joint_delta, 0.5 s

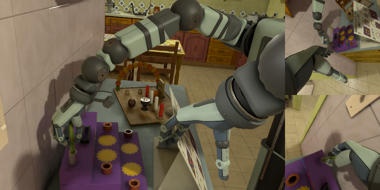R joints 110 -13 -12 54 -14 -26 17, 687 -119 215, -14 0 -99, 99 8 -14, 12, tips 13 24 105, 18 48 105, 3 50 105, -11 45 102. L joints 141 31 19 85 -1 -52 -79, 548 205 377, 0 -1 -100, -28 96 0, 81, tips 13 10 103, 18 -89 104, 3 -89 105, -11 -90 102. Torso joints 821. Base. Camera 770 446 614, -41 -81 -41, -91 41 8

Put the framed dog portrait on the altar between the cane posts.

R625504511574483453515524t500489499i500515501m500513500r500519500 L500500500501500501500500 B500500500
